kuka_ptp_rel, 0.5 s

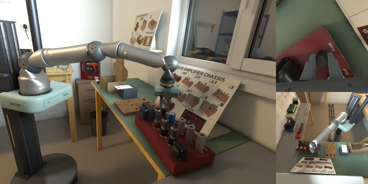R joints -10 72 -22 31 21 80 -101, 769 62 87, 0 0 -100, 98 18 0, 21. Torso joints 482. Base. Camera 818 -647 411, -24 91 -33, 96 28 6

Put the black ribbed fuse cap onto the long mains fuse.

PTP_REL {A1 -1.19, A2 0.48, A3 -4.89, A4 0.09, A5 4.70, A6 0.31, A7 53.37}
GRIP(17.2)
